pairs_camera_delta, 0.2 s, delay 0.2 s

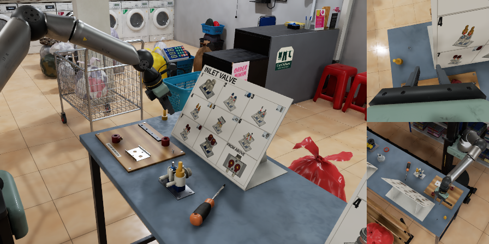R -58 -51 1248, 37 72 58, 48 39 -79, 42. Base. Camera 582, 3 -90 -43

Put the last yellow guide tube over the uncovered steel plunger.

position x=-12 y=-30 z=+92 rotation rx=+0.6 ry=-3.0 rz=-2.0 | base forward=+0 left=+0 turn_left=+0.0
